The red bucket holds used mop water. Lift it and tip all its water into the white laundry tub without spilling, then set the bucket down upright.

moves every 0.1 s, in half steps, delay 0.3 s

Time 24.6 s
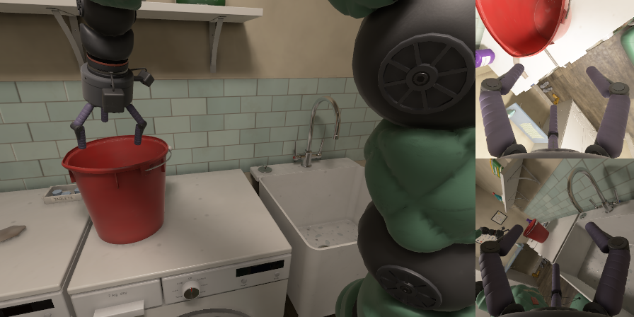C523 R660543453411507545546523586102e686478368 L434542380473593526596527506102e508458303

hold
hold
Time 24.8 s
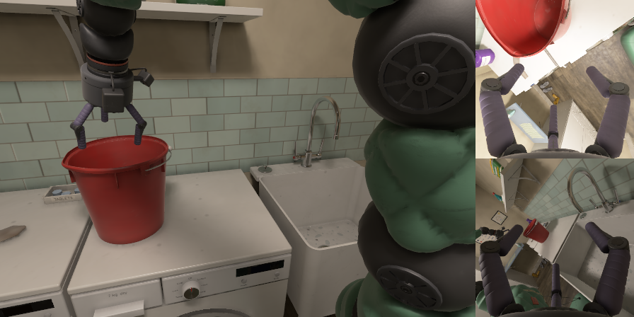C523 R660543453411507545546523586102e686478368 L434542380473593526596527506102e508458303

hold
hold
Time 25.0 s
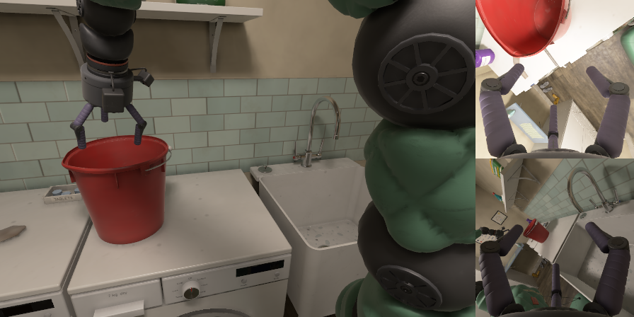C523 R660543453411507545546523586102e686478368 L434542380473593526596527506102e508458303

hold
hold
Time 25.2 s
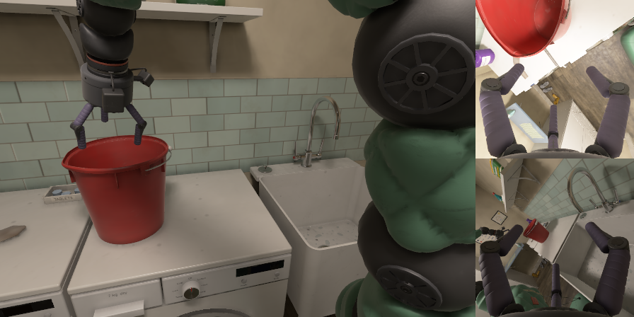C523 R660543453411507545546523586102e686478368 L434542380473593526596527506102e507458303

hold
hold
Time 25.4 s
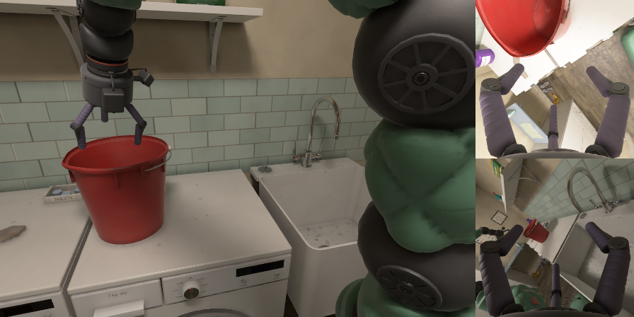C523 R660543453411507545546523586102e686478368 L434542380473593526596527506102e507458303

hold
hold
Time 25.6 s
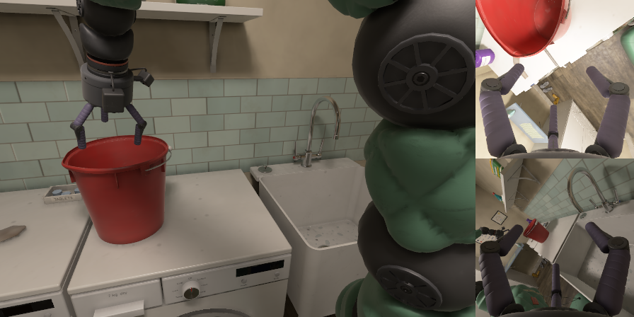C523 R660543453411507545546523586102e686478368 L434542380473593526596527506102e507458303

done
